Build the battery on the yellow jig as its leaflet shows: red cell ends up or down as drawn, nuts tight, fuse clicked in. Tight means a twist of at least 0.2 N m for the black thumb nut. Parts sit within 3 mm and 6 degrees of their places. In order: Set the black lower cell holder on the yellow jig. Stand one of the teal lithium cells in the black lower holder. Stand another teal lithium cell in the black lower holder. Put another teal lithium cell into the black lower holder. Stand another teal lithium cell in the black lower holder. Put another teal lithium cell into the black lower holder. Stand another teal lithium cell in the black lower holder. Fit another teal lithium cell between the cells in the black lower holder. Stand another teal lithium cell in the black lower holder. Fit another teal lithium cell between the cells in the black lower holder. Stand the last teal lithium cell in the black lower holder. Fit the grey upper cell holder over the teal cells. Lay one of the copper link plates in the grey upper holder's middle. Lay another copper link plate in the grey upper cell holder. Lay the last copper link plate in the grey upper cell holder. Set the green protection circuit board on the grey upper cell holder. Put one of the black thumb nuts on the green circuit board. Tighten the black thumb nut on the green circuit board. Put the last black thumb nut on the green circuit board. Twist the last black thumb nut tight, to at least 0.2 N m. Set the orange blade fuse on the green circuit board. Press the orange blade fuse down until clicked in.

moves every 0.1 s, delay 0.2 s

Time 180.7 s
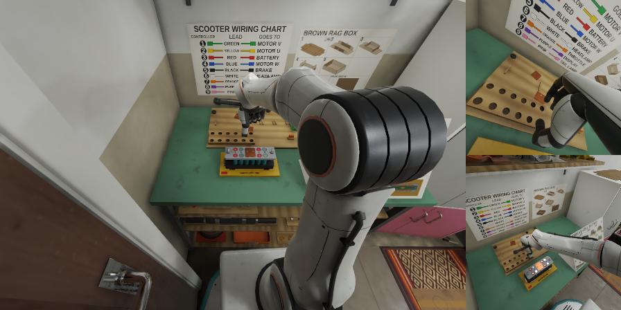C549 R517639415501600499520501598030t522530658i523602659m509562605r486557594l470556584e533537291

R495513551502506499500
R495513551503506499500
R495512548503506500500
R496512545503505500500
R497511535503504500500
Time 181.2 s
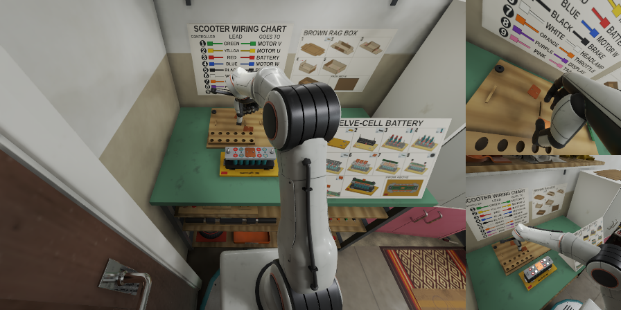C549 R514647443501600499531500595030t522530658i523602659m509562605r486557594l469555585e527552316

R498509522502503500500
R499504511
R500501504
hold
hold
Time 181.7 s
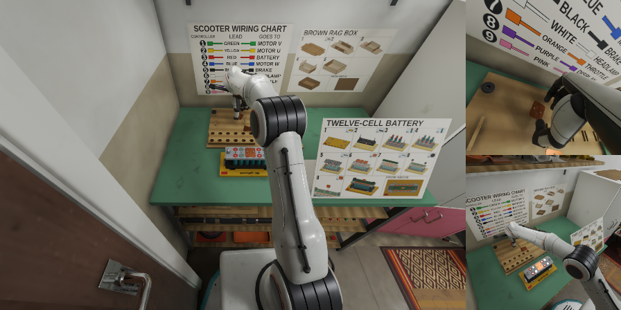C549 R513652457501600500536499593030t522530658i523602659m509562605r486557594l469555585e525562325

hold
R500501499
R500503500501500500500
R499506500
R499508500
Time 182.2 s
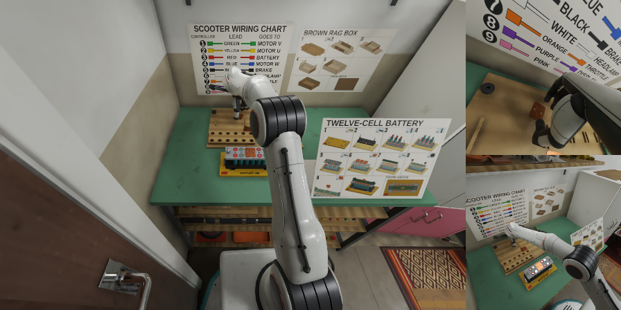C549 R513653457501600501536498593030t522530658i523602659m509562605r486557594l469555585e525562326

R499509500
R500507500
R500504499
R501504499t501500500
Ri500501500
